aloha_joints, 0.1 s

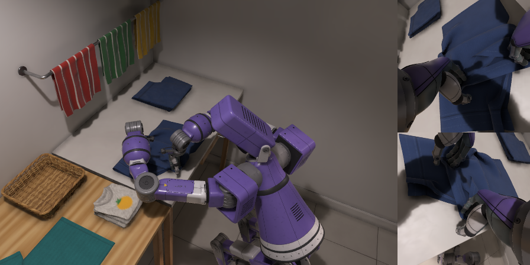R joints 133 -11 -89 84 84 -97 116, 424 190 857, -35 14 -93, 86 -35 -38, 39, tips 15 20 124, 21 74 125, 4 74 125, -13 75 121. L joints 124 51 -77 82 93 -85 -20, 579 267 861, -22 27 -94, -59 73 35, 40, tips 15 -20 124, 21 -74 125, 4 -74 125, -13 -75 122. Torso joints 264. Base. Camera -332 805 2032, 51 -51 -69, -67 -74 5
[2.157, 0.893, -1.342, 1.428, 1.618, -1.486, -0.357, 0.42, 0.015, -0.020, 0.124, 0.021, -0.074, 0.125, 0.004, -0.074, 0.125, -0.013, -0.075, 0.122, 2.328, -0.191, -1.546, 1.465, 1.459, -1.698, 2.027, 0.41, 0.015, 0.020, 0.124, 0.021, 0.074, 0.125, 0.004, 0.074, 0.125, -0.013, 0.075, 0.121, 0.264, 0.000, 0.000, 0.000]

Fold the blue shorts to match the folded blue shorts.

[2.165, 0.904, -1.347, 1.429, 1.613, -1.517, -0.374, 0.51, 0.015, -0.016, 0.124, 0.021, -0.078, 0.125, 0.004, -0.079, 0.125, -0.013, -0.079, 0.122, 2.316, -0.210, -1.533, 1.429, 1.475, -1.698, 2.027, 0.50, 0.015, 0.016, 0.124, 0.021, 0.078, 0.125, 0.004, 0.077, 0.125, -0.013, 0.078, 0.121, 0.264, 0.000, 0.000, 0.000]
